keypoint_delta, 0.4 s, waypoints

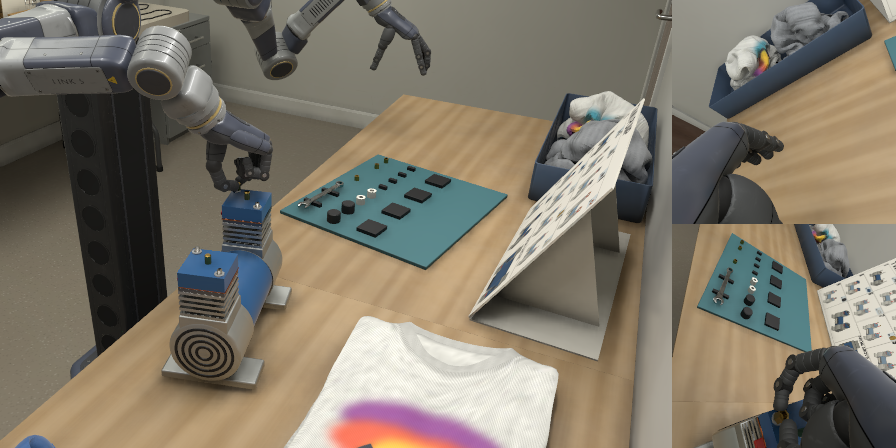R -121 449 896, -1 100 0, 81 1 59, 0, tips 11 36 107, 25 53 109, 6 44 70, -10 40 63, -22 40 57. L 170 451 1583, 0 100 0, -99 0 15, 96, tips 15 12 123, 21 -106 124, 4 -106 125, -13 -107 122, -28 -104 102. Base. Camera 1425, 2 49 87, 100 -5 0

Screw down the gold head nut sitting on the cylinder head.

R500501500499500501499500501t506504497i496495496m500500499r500500500l500500500 L500500500501501501501501499 B500500500
